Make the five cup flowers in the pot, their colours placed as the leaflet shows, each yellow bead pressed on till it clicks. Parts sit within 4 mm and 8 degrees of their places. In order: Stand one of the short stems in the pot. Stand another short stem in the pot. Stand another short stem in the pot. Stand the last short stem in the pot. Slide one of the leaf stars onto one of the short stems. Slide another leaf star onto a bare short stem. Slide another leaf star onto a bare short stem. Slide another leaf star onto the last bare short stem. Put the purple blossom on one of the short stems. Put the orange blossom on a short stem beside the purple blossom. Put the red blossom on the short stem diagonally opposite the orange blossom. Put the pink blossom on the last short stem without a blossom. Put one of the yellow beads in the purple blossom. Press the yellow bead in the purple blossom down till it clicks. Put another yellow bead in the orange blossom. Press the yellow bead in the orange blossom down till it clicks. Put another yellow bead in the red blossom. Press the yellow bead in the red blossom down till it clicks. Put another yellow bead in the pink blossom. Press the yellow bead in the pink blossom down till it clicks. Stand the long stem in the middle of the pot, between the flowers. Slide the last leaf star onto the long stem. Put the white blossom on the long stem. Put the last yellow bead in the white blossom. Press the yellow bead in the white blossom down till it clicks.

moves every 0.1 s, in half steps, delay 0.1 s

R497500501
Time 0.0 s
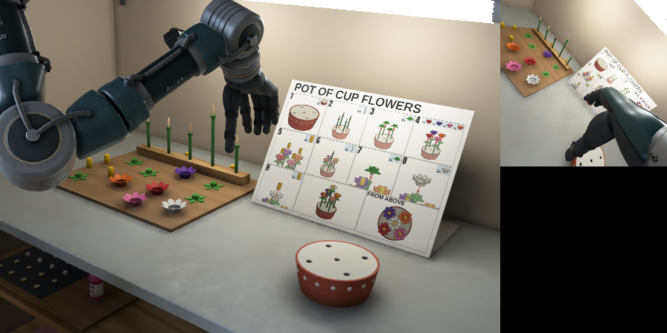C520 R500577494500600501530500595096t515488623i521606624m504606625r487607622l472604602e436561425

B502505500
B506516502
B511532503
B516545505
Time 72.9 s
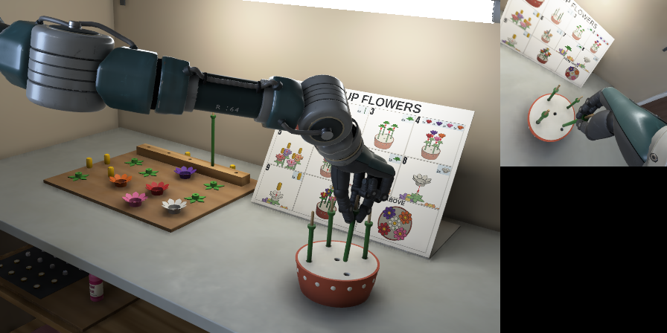C520 R545597462504600504571494571000t516541623i523553625m506554624r490543556l478542551e447536430

R496508500495500496500
R496508500494500493500
R495508502492500493500
R495508502494500493500
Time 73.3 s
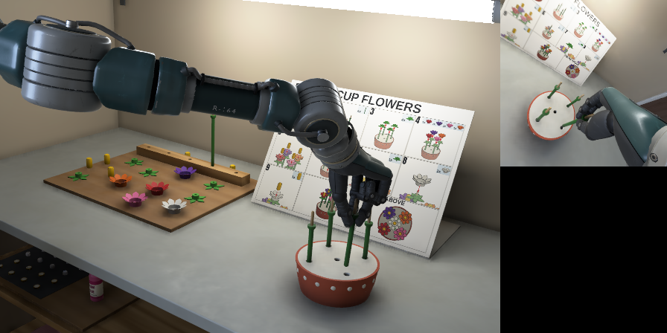C520 R545599462508600500570494571000t516541623i523553625m506554624r490543556l478542551e446536428

R495510502
R496510500499500497500
R497510501
R497510503
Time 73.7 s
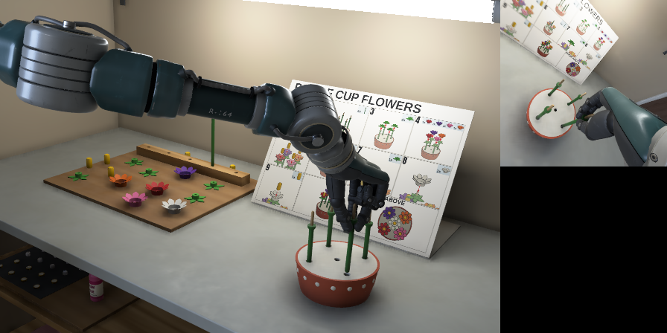C520 R545601461510599498570494571000t516541623i523553625m506554624r490543556l478542551e445536428

R497510503
R497510503
R496508500
R497508501
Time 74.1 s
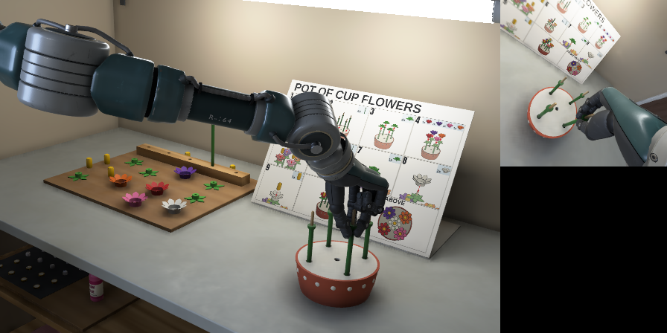C520 R545604462510599498570494571000t516541623i523553625m506554624r490543556l478542551e446538428

R497508501
R497510503
R495510502
R497510503
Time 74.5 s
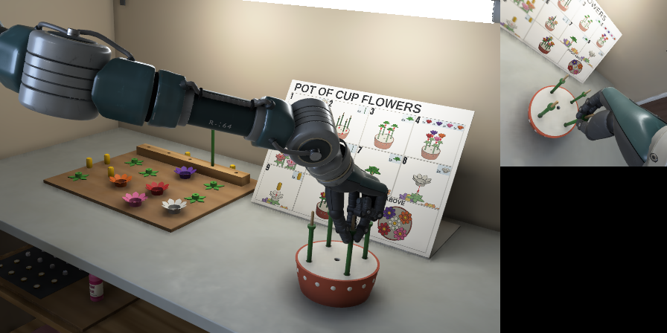C520 R545606462510599498570494571000t516541623i523553625m506554624r490543556l478542551e446539428

R497508503
R497508503
R495508502
R496508500
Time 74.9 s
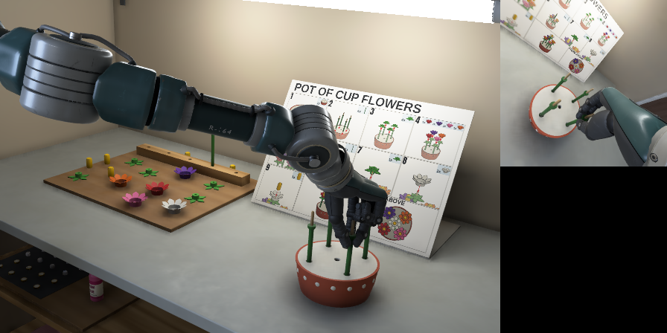C520 R545608462510599498570494571000t516541623i523553625m506554624r490543556l478542551e446540429

R496506500
hold
R497500503
hold
hold
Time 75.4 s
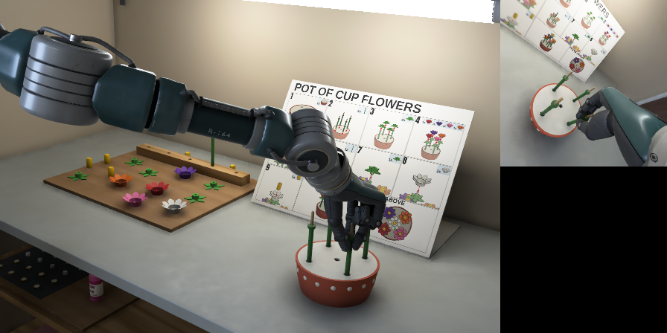C520 R545609462510599498570494571000t516541623i523553625m506554624r490543556l478542551e446540429

Rt500505498i500498499m500498499r500499501l500500501
Rt499498500i500504500m500504500r500498503
Rt499489501i501511501m500511501r500497508l501498505
Rt499486502i500512501m500512502r500498505l501497507
Rt499487501i500511500m501511501
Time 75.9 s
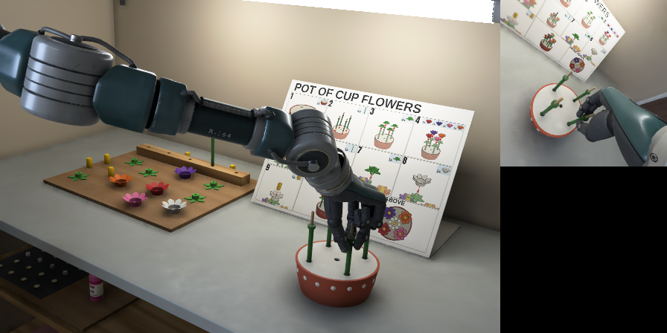C520 R545609462510599498570494571015t515533624i524562625m506563625r490540562l479540555e446540429

Rt500494500i500505500m500505500r500500502l500499504
Rt500498500m500501500
Rr500500502
R497492501r500500502
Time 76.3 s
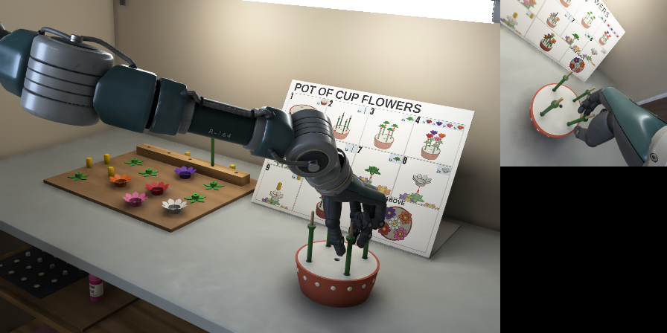C520 R545609462510599498570494571026t515527624i524567625m506567625r490540564l478539559e446540429

R497478501r500500502
R495462502
R495446502
R490438509m500501500
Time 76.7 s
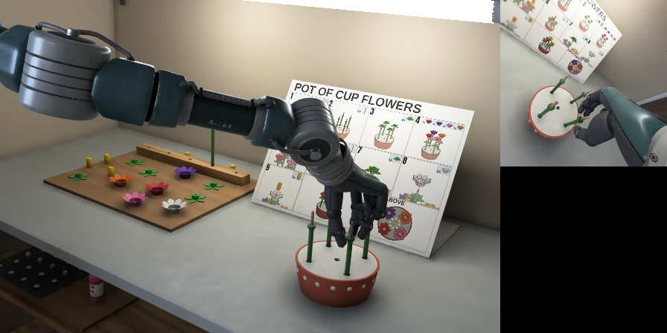C520 R545602462510599498570494571025t515527624i524567625m506567625r490540566l478539559e445537428

R482438521
R467452543
R451472569499500502500
R438492586
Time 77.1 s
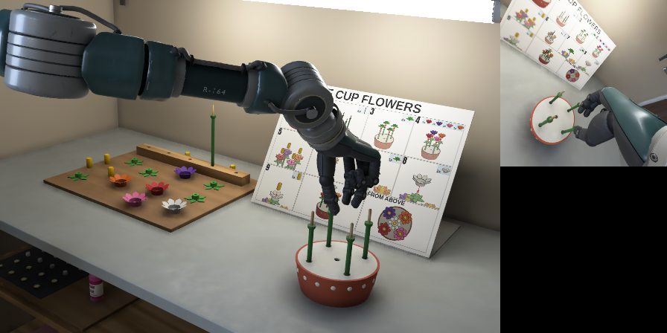C520 R539593470510599498570494571026t515527624i524567625m506568625r490540566l478539559e442529424

R434508591501502503500
R433516590501502503500e507460511
R434520591500500504500e515458523
R434520593e519464528
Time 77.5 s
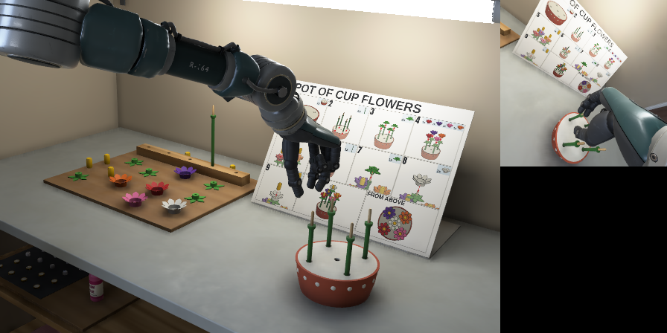C520 R525595488508600499571495571026t515527624i524567625m506568625r490540566l478539559e442520425

R434522591501500503500e522474532
R433520590501502503500e521484529
R433520590500502504500
R434520591
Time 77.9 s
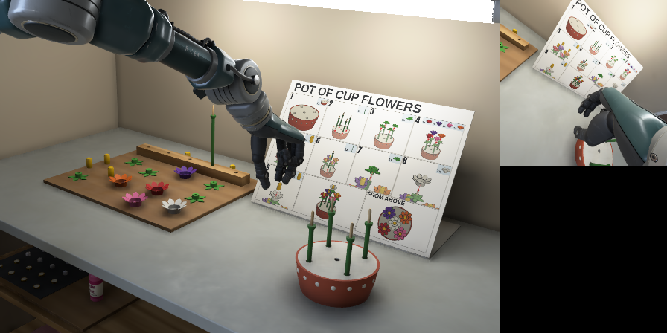C520 R514599505506600499571496571026t515527624i524567625m506568625r490540566l478539559e445515430

R434522591501500503500
R434522591501500503500
R433520588500500504500
R433520588
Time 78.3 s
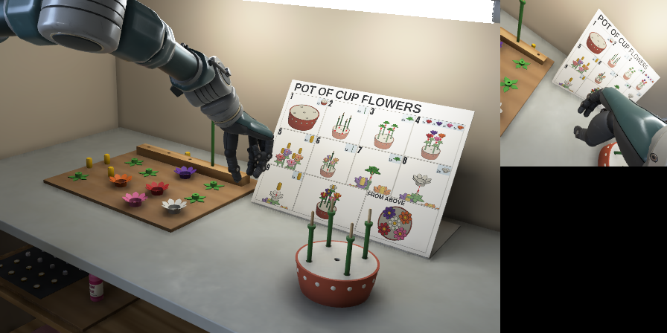C520 R499604526503600499571498571026t515527624i524567625m506568625r490540566l478539559e452520438

R433520588501500503500
R435522589501500503500
R435524589501502503500
R436530587
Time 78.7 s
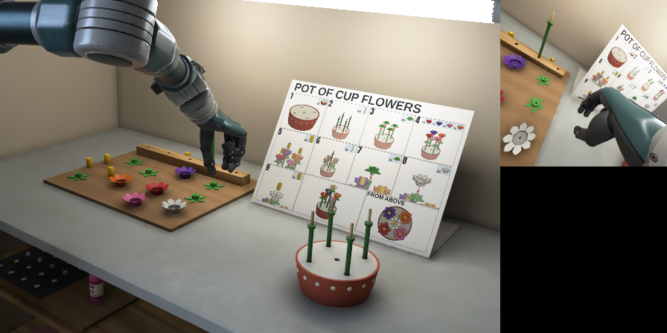C520 R485609544501600499571499570026t515527624i524567625m506568625r490540566l478539559e459527451

R438536582501500503500
R447544568
R460548549
R474544529
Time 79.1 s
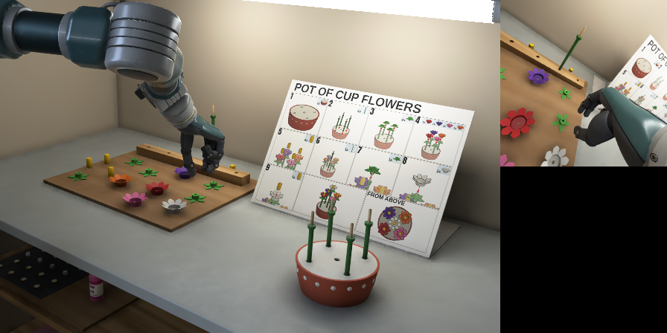C520 R475618559500600500571500570026t515527624i524567625m506568625r490540566l478539559e464535465

R487532512
R495518502
R496506499
hold
